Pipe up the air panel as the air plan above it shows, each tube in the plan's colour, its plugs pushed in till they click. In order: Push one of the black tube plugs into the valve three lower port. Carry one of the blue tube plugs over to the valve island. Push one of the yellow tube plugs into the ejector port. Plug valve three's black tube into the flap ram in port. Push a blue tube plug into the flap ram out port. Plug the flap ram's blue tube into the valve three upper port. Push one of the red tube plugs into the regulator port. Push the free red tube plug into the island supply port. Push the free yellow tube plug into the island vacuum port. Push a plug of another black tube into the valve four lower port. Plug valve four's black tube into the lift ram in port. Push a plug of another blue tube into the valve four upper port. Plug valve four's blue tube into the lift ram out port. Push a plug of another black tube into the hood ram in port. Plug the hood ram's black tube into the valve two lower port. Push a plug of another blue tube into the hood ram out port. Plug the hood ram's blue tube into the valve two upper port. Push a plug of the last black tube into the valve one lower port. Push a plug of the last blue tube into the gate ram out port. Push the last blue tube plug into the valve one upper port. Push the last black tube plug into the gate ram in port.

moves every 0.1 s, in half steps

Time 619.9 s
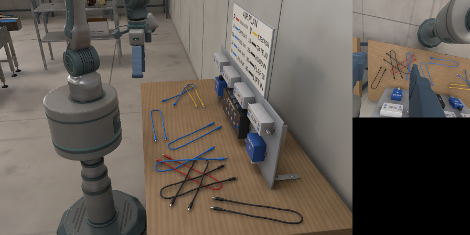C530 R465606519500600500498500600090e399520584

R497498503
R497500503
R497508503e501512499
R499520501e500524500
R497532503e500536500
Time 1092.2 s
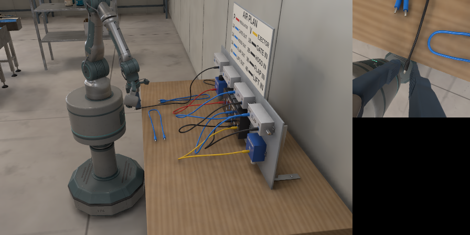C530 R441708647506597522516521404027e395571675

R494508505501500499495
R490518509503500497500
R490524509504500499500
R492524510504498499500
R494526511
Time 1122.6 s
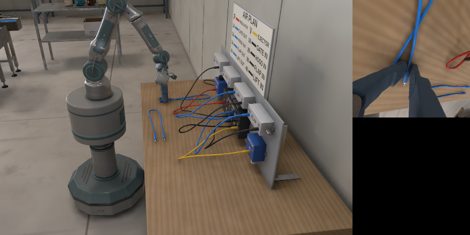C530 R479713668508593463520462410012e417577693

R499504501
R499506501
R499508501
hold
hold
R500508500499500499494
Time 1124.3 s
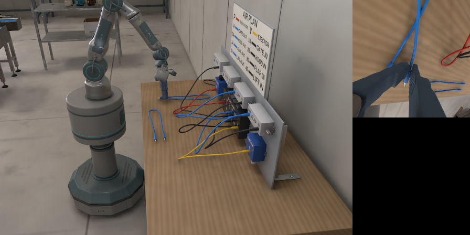C530 R478707668509592463520462410008e413575693

R500484500
hold
hold
hold
R497476503
R498454510500502500500
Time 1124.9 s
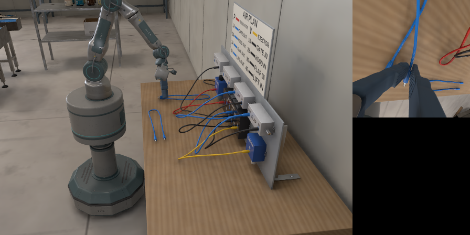C530 R479705668508592463520462410008e410574693

R496432531500514500500
R493422552503530500500
R492424566507550502500
R492434572510564502500
R493446570511572501500
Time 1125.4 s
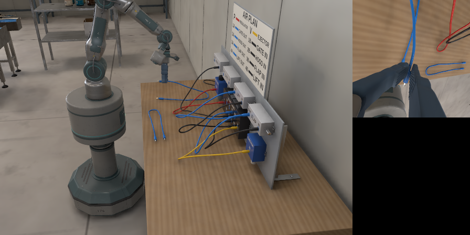C530 R477686682496594465489465407008e402571697

R492452563511574498500
R493456558509574498500
R494456556509574498500
R496458555509574495500
R497456554509574495500
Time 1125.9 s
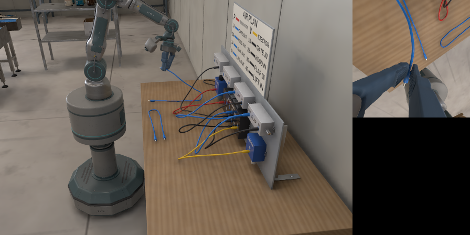C530 R476674698481596482430474433008e403571698

R501454552507574493500
R509450551506574492500
R520444546506572492500
R536438537505572490500
R558442510503572489500
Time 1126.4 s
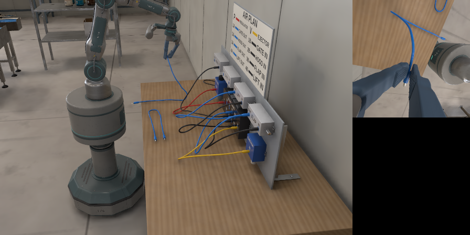C530 R481660711483598499402483492008e402571698

R574448484502572487500
R573464464501572489500
R562480458498572489500
R552490456496572490500
R545492457495572491500
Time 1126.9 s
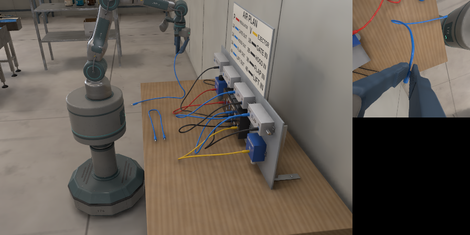C530 R499652703495600506418492557008e408573695

R545492457495572494500
R545492457495570494500
R551494455495570494500
R556494449493568495500
R569500448496554498500
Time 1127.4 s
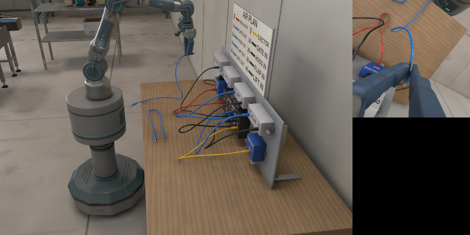C530 R513651690502600502471499596008e417577692

R577510455499536499500
R569524475499516499500
R553532496
R535526506
R522518507
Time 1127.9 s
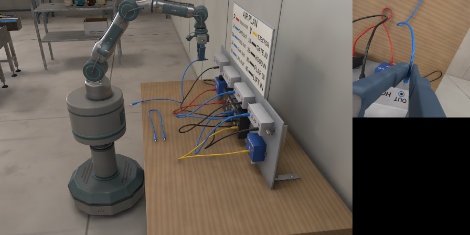C530 R530657685502600501487500599008e434586690

R511508503
R504502502
hold
hold
hold
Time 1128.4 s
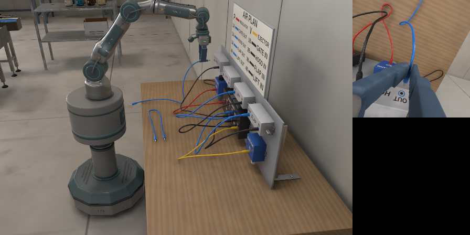C530 R532658685502600501486500599008e435587690

R497498500
hold
hold
R500496500
R504496502
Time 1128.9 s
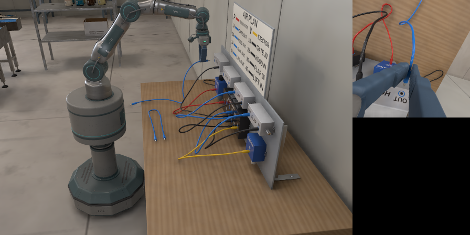C530 R532658685502600501486500599008e435587690

R507494502
R507494502
R507494502
R507496502
R506496500
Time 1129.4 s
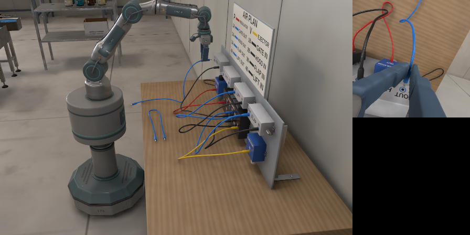C530 R534658685502600501486500599008e438589690

R506494500
R506494503
R506494503
R504496502
R503500500
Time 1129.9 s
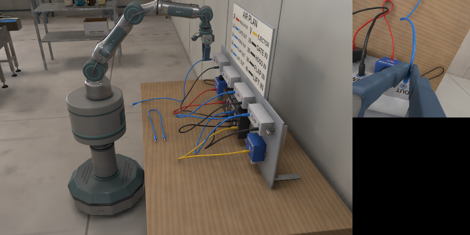C530 R536657686502600501486500599008e440590690

R501502501
R501502501
R501500501
R501500501
R501502501
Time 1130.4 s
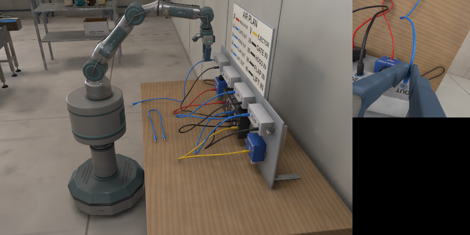C530 R537658686502600501486500599008e441591690

R501502501
R501500501
R501500501
R501502501
R501502501
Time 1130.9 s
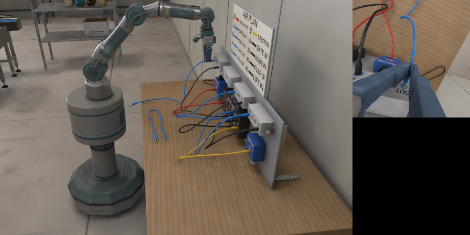C530 R538659686502600501486500599008e442592690

R497498500
hold
hold
hold
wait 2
R499496501
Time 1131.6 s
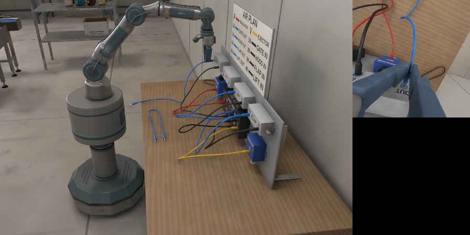C530 R538659686502600501486500599008e442592690

R501496501
R504494502
R507496502
R507496502
R507496502
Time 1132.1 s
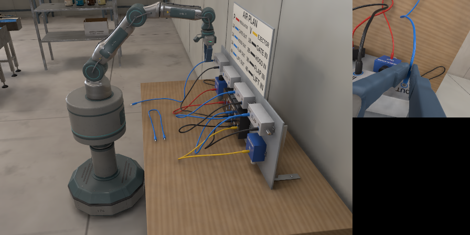C530 R539659686502600501486500599007e443593690

R508496503
hold
R507496502
hold
hold
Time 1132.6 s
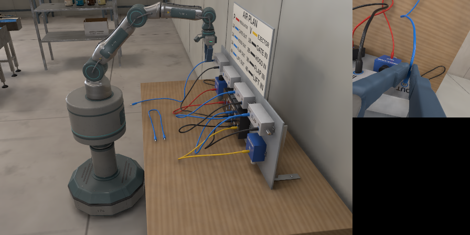C530 R540659686501600501487500599007e444594690

R506496503
R507496502
hold
hold
R501498501499500499510
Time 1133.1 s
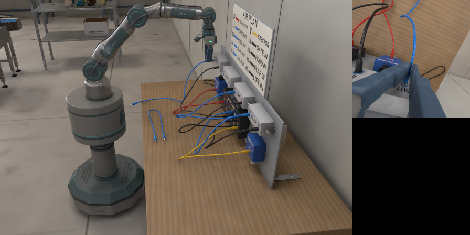C530 R540659686501600500487500599007e444594690

R496498501
R493498501500500500500
hold
R489500499
R487508498
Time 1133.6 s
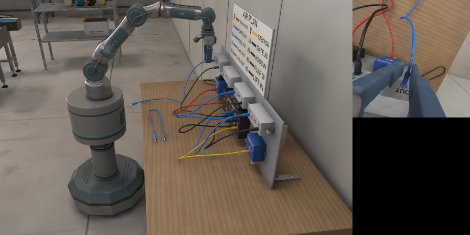C530 R539660686501600500487500599017e443593691

R489510499
R492508500
hold
R497500500
hold
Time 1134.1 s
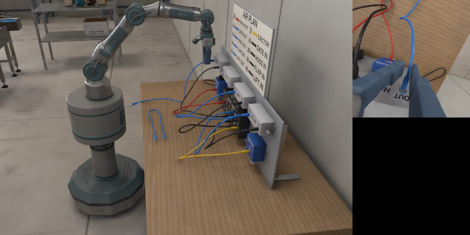C530 R538661686501600500487500599017e441592690

R497498500500500500483
hold
hold
hold
hold
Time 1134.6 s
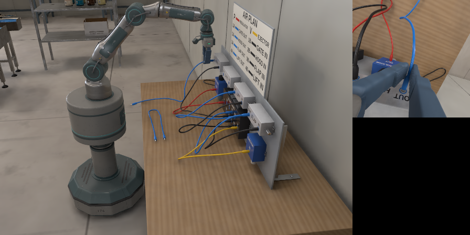C530 R537661686501600500487500599008e441592690

hold
R500496500
R504496502
R510496502
R514496504
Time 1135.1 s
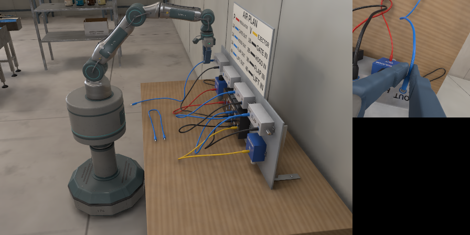C530 R538661686500600500487500599008e443593690

R518496502
R524496503
R527498503
R531498504
R527498503
